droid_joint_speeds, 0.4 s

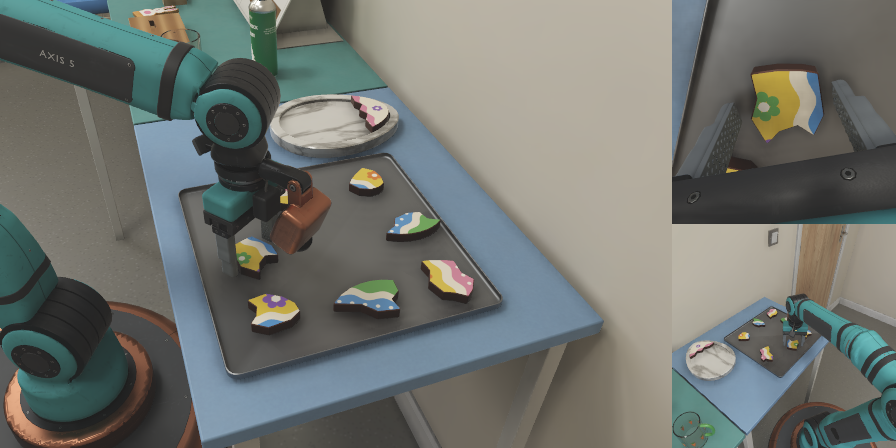R joints 36 -23 129 0 75 23, 344 -203 27, 0 0 -100, 85 52 0, 75. Camera 158 -808 589, 36 68 -64, 89 -45 3

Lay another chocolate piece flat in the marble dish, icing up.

[0.00, -0.01, 0.00, -0.01, -0.01, 0.01, 0.50]
